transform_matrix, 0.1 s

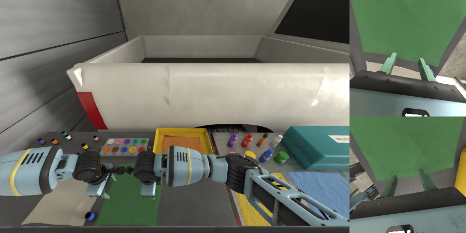R 315 96 54, -1 0 -100, 100 0 -1, 58. L 316 290 54, 0 1 -100, -100 2 0, 58. Base. Head 0 40. Camera 122 0 635, 77 0 -64, 0 -100 0
right matrix: 0.003 1.000 -0.005 0.315 1.000 -0.003 0.000 0.096 0.000 -0.005 -1.000 0.054; gripper: 0.058
left matrix: -0.018 -1.000 0.005 0.316 -1.000 0.018 0.009 0.290 -0.009 -0.005 -1.000 0.054; gripper: 0.058
base: 0.000 0.000 0.000
head: -0.001 0.697

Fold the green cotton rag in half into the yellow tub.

right matrix: 0.003 1.000 -0.005 0.317 1.000 -0.003 0.000 0.095 0.000 -0.005 -1.000 0.039
left matrix: -0.018 -1.000 0.004 0.316 -1.000 0.018 0.009 0.289 -0.009 -0.004 -1.000 0.039
head: -0.003 0.697
